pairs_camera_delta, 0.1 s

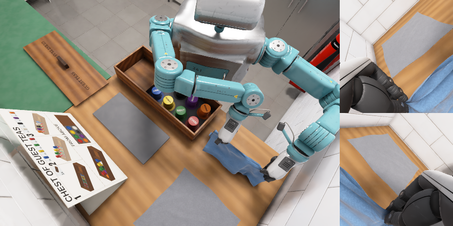R 207 108 761, -3 42 91, -60 72 -36, 0, tips 16 40 125, 21 49 125, 4 46 125. L 354 219 718, -3 43 90, 63 -69 35, 0, tips 14 -37 126, 21 -49 125, 3 -47 126. Base. Camera 844, 3 -43 -90

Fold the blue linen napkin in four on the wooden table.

R: position x=+15 y=-22 z=-15 rotation rx=+1.9 ry=+1.3 rz=-1.7 grip=+1 thumb thumb_x=+5 thumb_y=+40 thumb_z=-23 index index_x=-3 index_y=-28 index_z=-15 middle middle_x=+2 middle_y=-13 middle_z=-8 | L: position x=+10 y=-18 z=-19 rotation rx=+1.8 ry=+2.8 rz=+1.5 grip=+1 thumb thumb_x=+7 thumb_y=-44 thumb_z=-24 index index_x=-4 index_y=+27 index_z=-15 middle middle_x=+2 middle_y=+14 middle_z=-9 | base forward=+0 left=+0 turn_left=+0.0
